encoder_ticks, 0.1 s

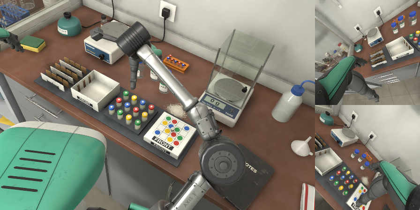R joints 152 29 -87 87 -84 97 -122, 522 -63 1169, 0 0 -100, 100 0 0, 96, tips 15 -12 123, 21 106 124, 4 106 125, -13 107 122, -28 104 102. L joints 154 74 -81 104 97 -106 31, 441 344 1151, 0 0 -100, -100 0 0, 96, tips 15 12 123, 21 -106 124, 4 -106 125, -13 -107 122, -28 -104 102. Torso joints 120. Base. Camera -51 -252 1724, 64 14 -76, 30 -95 8
3780,2383,1059,3033,1098,3155,658,96,15,-12,123,21,106,124,4,106,125,-13,107,122,-28,104,102,3795,2893,1125,3234,3152,837,2404,96,15,12,123,21,-106,124,4,-106,125,-13,-107,122,-28,-104,102,120,0,0,2048

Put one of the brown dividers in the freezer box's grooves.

3781,2389,1061,3040,1099,3156,660,96,15,-12,123,21,106,124,4,106,125,-13,107,122,-28,104,102,3797,2892,1127,3238,3153,834,2408,96,15,12,123,21,-106,124,4,-106,125,-13,-107,122,-28,-104,102,120,13,15,2048
